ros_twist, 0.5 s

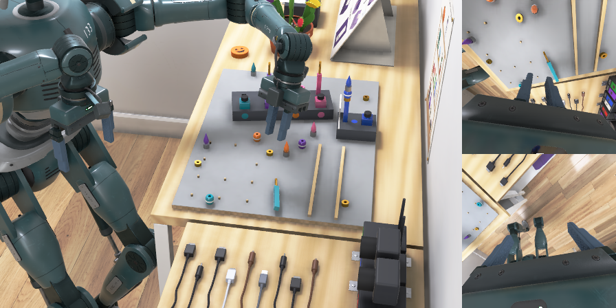R 368 -194 1088, 0 0 -100, 0 -100 0, 110. L 519 241 950, -4 -25 -97, 100 -10 -1, 26. Base. Camera 1330 -985 1967, -49 64 -59, 80 60 -1

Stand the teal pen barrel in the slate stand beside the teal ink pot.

right_twist: {linear: {x: 0.000, y: 0.000, z: 0.000}, angular: {x: 0.00, y: 0.00, z: 0.00}}
right_gripper: {position: 0.110}
left_twist: {linear: {x: 0.053, y: -0.068, z: -0.073}, angular: {x: -0.32, y: -0.03, z: 0.64}}
left_gripper: {position: 0.026}
cmd_vel: {linear: {x: 0.000, y: 0.000}, angular: {z: 0.000}}
